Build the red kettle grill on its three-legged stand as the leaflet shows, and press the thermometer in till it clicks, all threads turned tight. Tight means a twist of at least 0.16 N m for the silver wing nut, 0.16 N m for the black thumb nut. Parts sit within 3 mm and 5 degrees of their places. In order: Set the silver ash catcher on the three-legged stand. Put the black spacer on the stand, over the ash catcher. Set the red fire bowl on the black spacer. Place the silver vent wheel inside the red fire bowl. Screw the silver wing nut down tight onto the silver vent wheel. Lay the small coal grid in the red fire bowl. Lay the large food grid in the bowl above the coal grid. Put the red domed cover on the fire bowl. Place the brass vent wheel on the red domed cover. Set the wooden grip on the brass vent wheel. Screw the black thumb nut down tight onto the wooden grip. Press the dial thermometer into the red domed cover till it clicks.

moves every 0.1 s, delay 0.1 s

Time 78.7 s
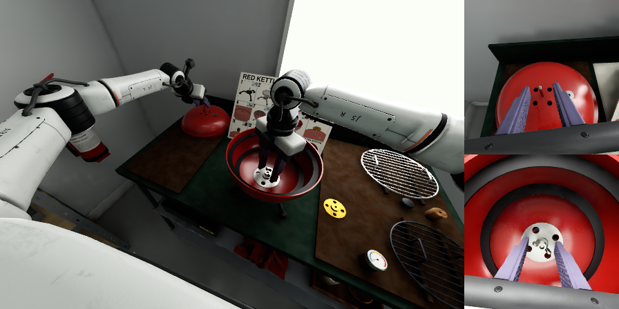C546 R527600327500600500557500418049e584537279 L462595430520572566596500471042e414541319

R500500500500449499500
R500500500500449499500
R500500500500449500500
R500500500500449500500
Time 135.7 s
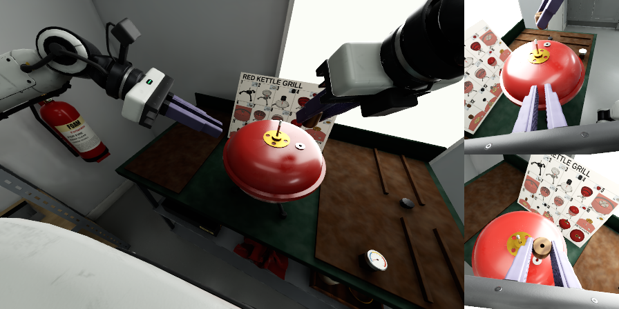C546 R538545324492577563599500512032e609499246 L491556325582557504505500400013e373537285

hold
hold
hold
hold
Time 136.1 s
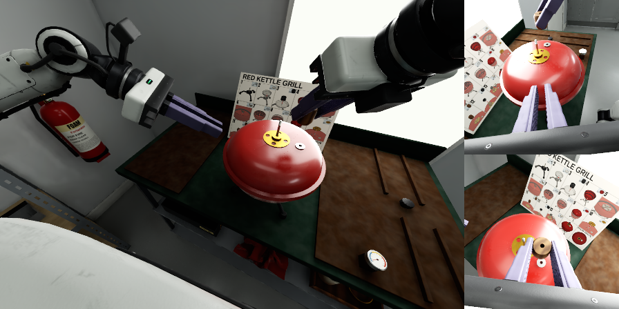C546 R537544324491577564599500513032e609499246 L491556325582557504505500400013e373537285

R493500504
R485500508
R480501509499499500500
R480501509
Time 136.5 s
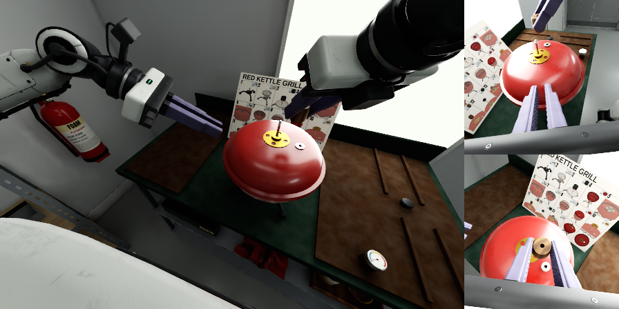C546 R531545327491577563599500514032e604497251 L491556325582557504505500400013e373537285

R485500507
R490500505
R495502502
R498504500
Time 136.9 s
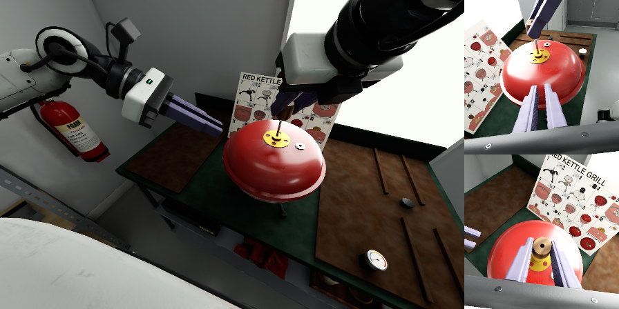C546 R526545329491577563599500514032e600497255 L491556325582557504505500400013e373537285

R500505500
R500506500
R500506500
R500505500
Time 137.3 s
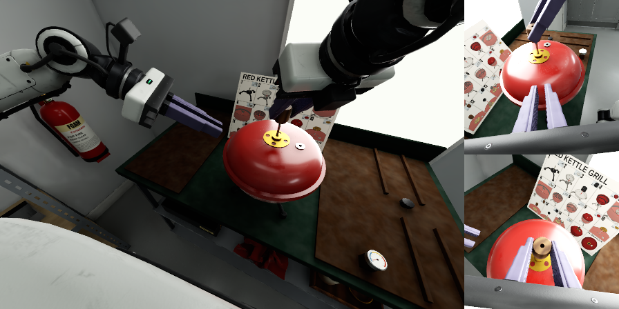C546 R526547329491577563599500514032e600497255 L491556325582557504505500400013e373537285

hold
hold
hold
R501507500e499498499
R501514500e500501501
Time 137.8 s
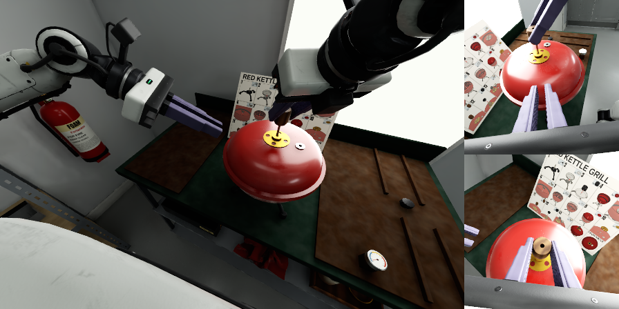C546 R526549329491577563599501514032e600498255 L491556325582557504505500400013e373537285

R500517499
R500517500
R500514500500500499500
R500510499
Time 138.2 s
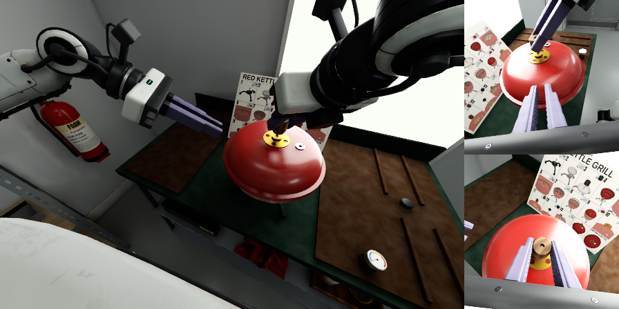C546 R526556329491577563599500514032e601500257 L491556325582557504505500400013e373537285

R500505500
R500502500500501500516
hold
R500500500500500500500
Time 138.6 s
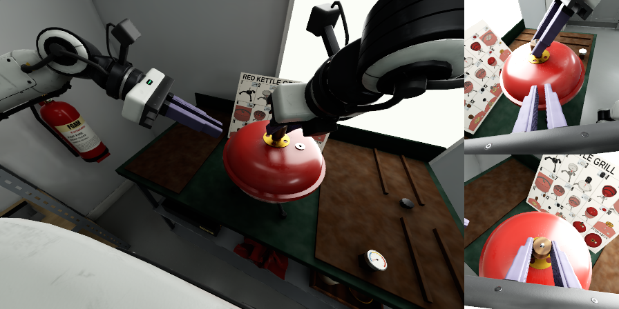C546 R526558329492577563599500513032e600500257 L491556325582557504505500400013e373537285

hold
R500498499
R502489496
R505480492499499500500
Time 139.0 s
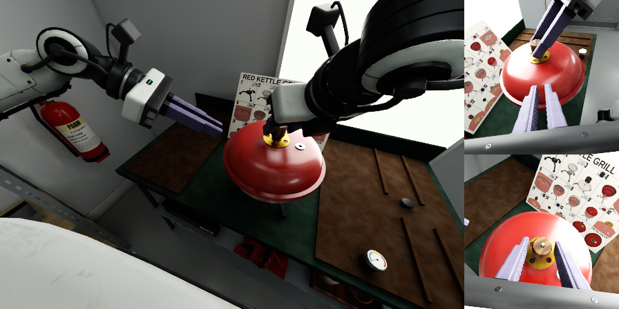C546 R526558329492577563599500514048e601500257 L491556325582557504505500400013e373537285

R512477488497499499500
R521480487496498499500
R534491488495497498500
R545503489493496498500
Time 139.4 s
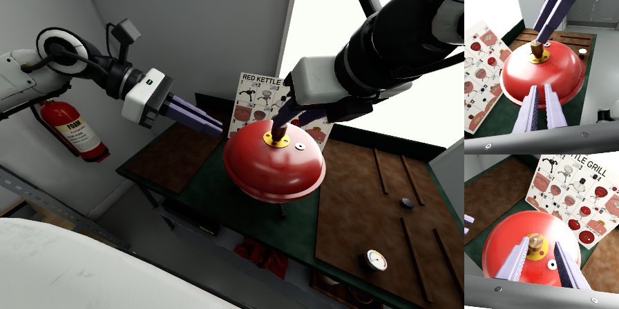C546 R532549324491579560599499516048e605498251 L491556325582557504505500400013e373537285

R551514490492496498500e528518473
R554520492492496497500
R554524493492496497500
R553526493491496497503
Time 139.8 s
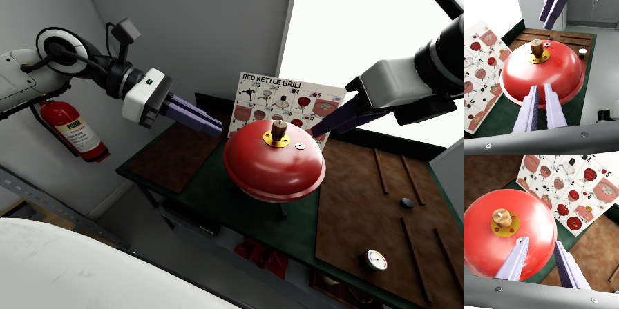C546 R553553320490586551598498522048e618506239 L491556325582557504505500400013e373537285

R552528494491496496500
R552529495492496496505
R552530495492495497500e509515486
R552530495492495497503e507512488
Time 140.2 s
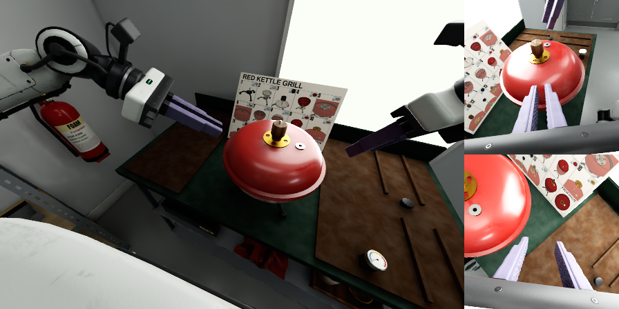C546 R580567317492593537595497530053e626518229 L491556325582557504505500400013e373537285

R551530496492496497500
R550531496492496497500
R550532496492496496500
R550532496492496496505
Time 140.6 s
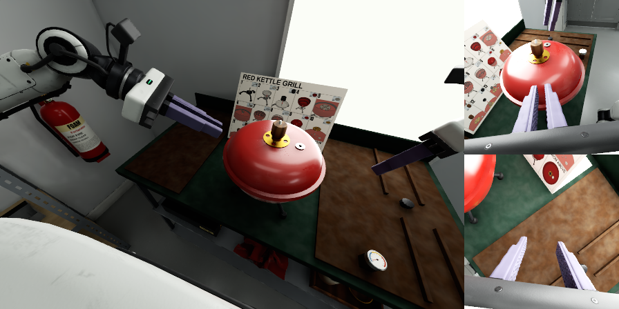C546 R603581315493597524593498537056e628524227 L491556325582557504505500400013e373537285

R550533496492495496500
R550533496492495496500
R548534496493496497500e497506514
R545534496493496497504e496509515
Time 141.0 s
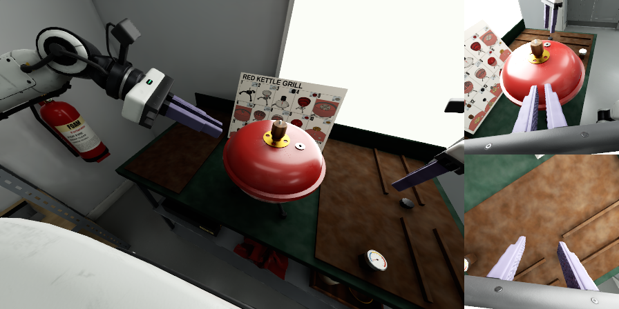C546 R625596313496599511590499544061e627528231 L491556325582557504505500400013e373537285

R539531497494496497500e495510518
R530528498495497497500e495511517
R520521499496498497500
R512514499
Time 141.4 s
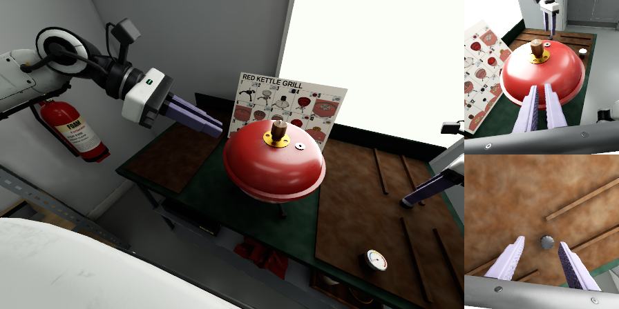C546 R640610312499600502588501548065e625533239 L491557325582557504505500400013e373537285

R506507500499499499500
hold
hold
hold
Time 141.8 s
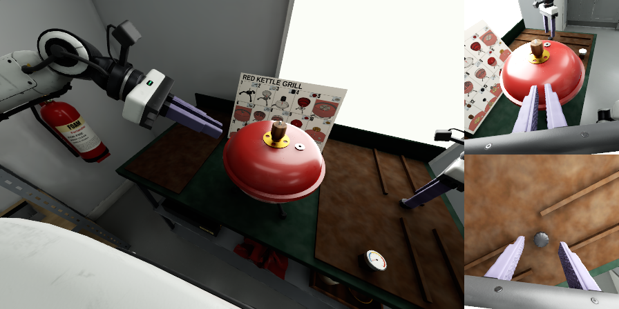C546 R642613312500600500587501550065e624534240 L491557325582557504505500400013e373537285

hold
R500507500500500500489
R499514500500500500482
R499517500
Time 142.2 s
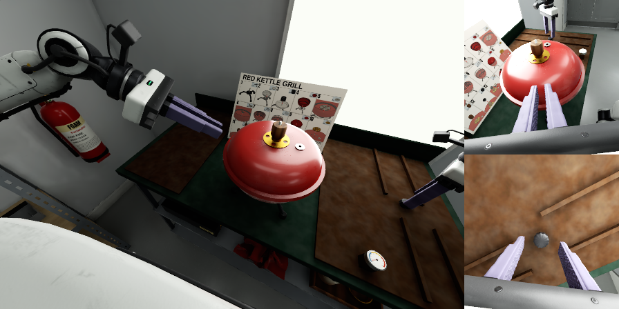C546 R642615312500600500587500549065e624535240 L491557325582557504505500400013e373537285

R499517500500500500478
R500513501
R500509501
R499505500
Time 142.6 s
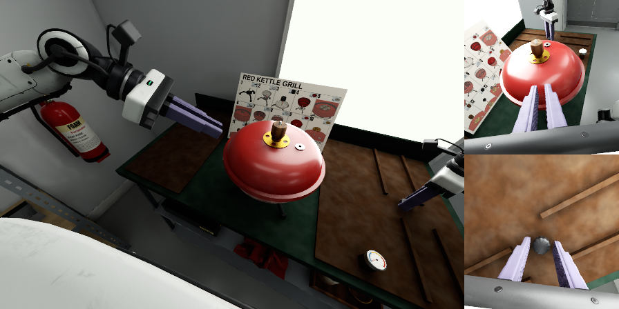C546 R642622312500600500587500549043e624538241 L491557325582557504505500400013e373537285

hold
hold
hold
R500500500500500500476
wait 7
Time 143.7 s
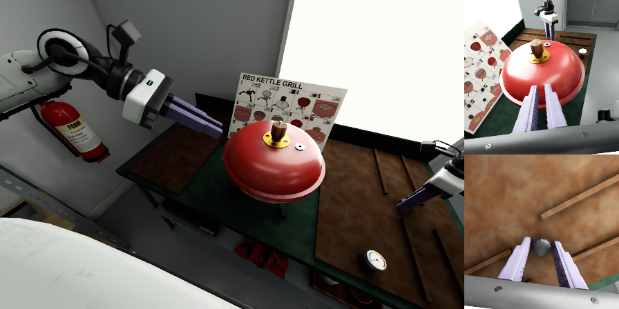C546 R642622312500600500587500549043e624538241 L491557325582557504505500400013e373537285

hold
hold
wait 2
R497489501500498500500 L509502501
R492477502500493500500 L519503501
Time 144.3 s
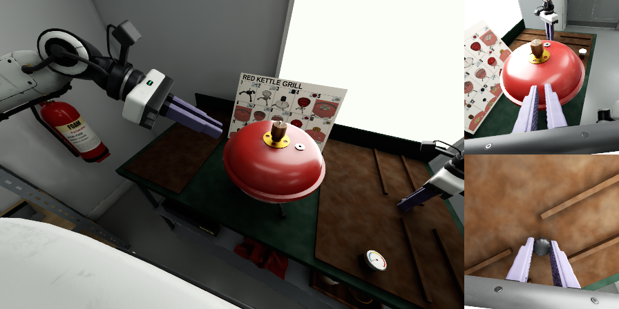C546 R642622312500600500587500550030e624537241 L491557325582557504505500400013e374537287

R482470503500484500500 L524504501
R471468504500476500500 L525505501
R464467506500472500500e500493499 L522506502e513499517
R460468507499470500500e496484504 L516506502
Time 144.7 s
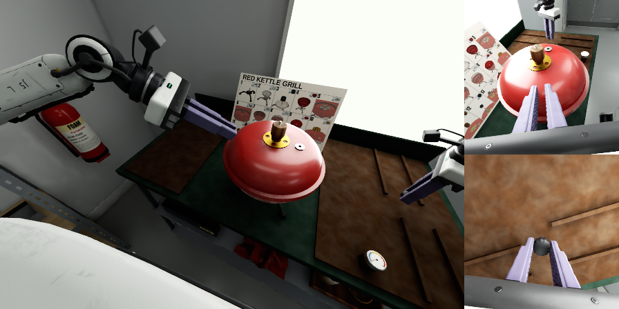C546 R634610313500600500573500568030e625533239 L501558325582557504505500400013e379538294

R459469507499470500500e494479507 L509506501
R458469507500470501500e494483508 L504508500
R458471507500470501500 L501507499
R459471507499470500500 L500505500
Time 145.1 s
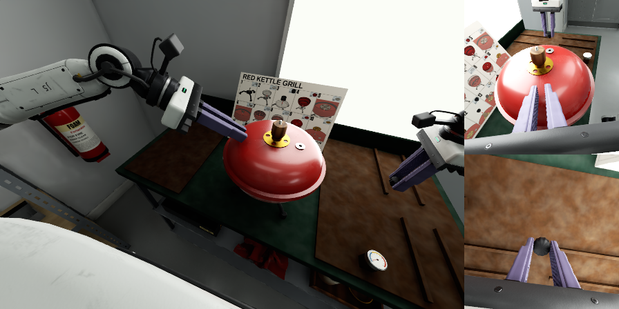C546 R614594316500600500529500596030e622524242 L506562326582557504505500400013e381537297

R458471507499470500500 L500504500
R457472507500471500500 L500505500
R457472507500471501500 L500506500
R458473507499470501500 L500507500
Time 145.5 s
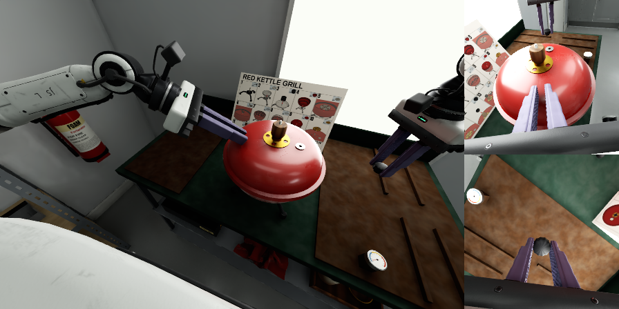C546 R597583319501600500489500599030e618520247 L506563326582557504505500400013e381538297

R458473508499470500500
R457473509500471500500
R457474508500471500500e477485519
R457474508500470500500e475485518
